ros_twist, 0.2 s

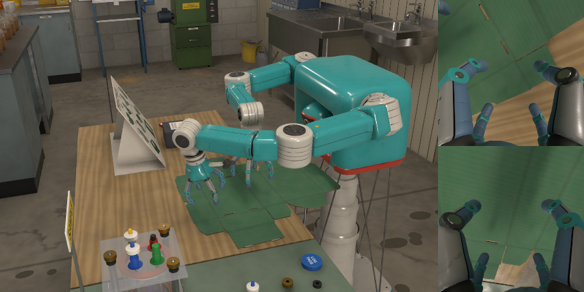R 391 107 78, 0 1 -100, -89 45 1, 108, tips 0 -60 123, 61 0 123, 0 61 123, -61 0 123. L 558 199 90, -23 -7 -97, -30 95 0, 86, tips 0 49 123, 50 0 124, 0 -50 123, -50 0 123. Base. Camera 762 1308 777, -20 -88 -43, -97 23 -3

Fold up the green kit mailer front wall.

right_twist: {linear: {x: -0.002, y: -0.004, z: 0.001}, angular: {x: 0.00, y: -0.01, z: -0.02}}
right_gripper: {position: 0.108}
right_thumb: {thumb_x: 0.000, thumb_y: 0.000, thumb_z: 0.000}
right_index: {index_x: 0.000, index_y: 0.000, index_z: 0.000}
right_middle: {middle_x: 0.000, middle_y: 0.000, middle_z: 0.000}
right_ring: {ring_x: 0.000, ring_y: 0.000, ring_z: 0.000}
left_twist: {linear: {x: 0.002, y: -0.006, z: 0.002}, angular: {x: 0.00, y: 0.00, z: 0.00}}
left_gripper: {position: 0.086}
left_thumb: {thumb_x: 0.000, thumb_y: 0.000, thumb_z: 0.000}
left_index: {index_x: 0.000, index_y: 0.000, index_z: 0.000}
left_middle: {middle_x: 0.000, middle_y: 0.000, middle_z: 0.000}
left_ring: {ring_x: 0.000, ring_y: 0.000, ring_z: 0.000}
cmd_vel: {linear: {x: 0.002, y: 0.022}, angular: {z: -0.43}}
